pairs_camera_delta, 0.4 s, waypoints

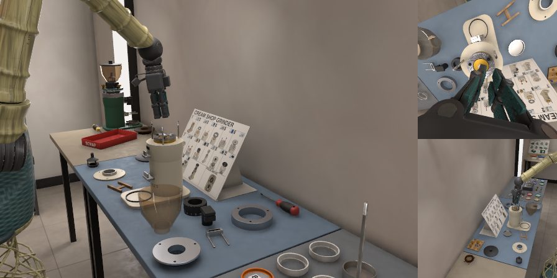R -175 -97 1390, 13 96 26, 5 -27 96, 16. Base. Camera 594, -1 -96 -27

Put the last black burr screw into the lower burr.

position x=+0 y=-37 z=+95 rotation rx=+2.6 ry=-20.3 rz=-4.6 | base forward=+0 left=+0 turn_left=+0.0
